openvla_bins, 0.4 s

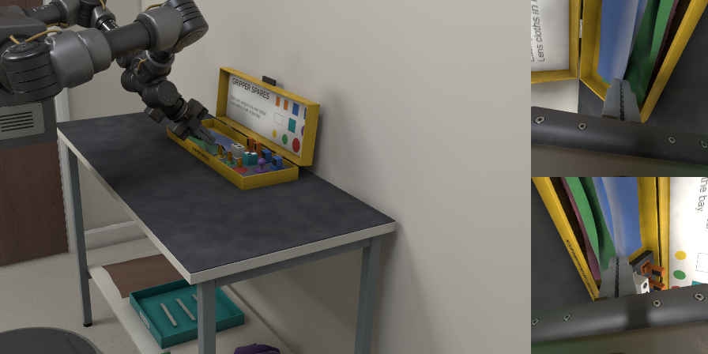R -160 -109 1867, 60 55 59, 63 -78 8, 2. L -255 -170 2021, 59 54 59, -63 77 -8, 2. Base. Camera 1436, 2 -93 -36

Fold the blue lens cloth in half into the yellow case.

128 128 128 130 128 128 42 128 127 128 128 128 128 42 128 128 128
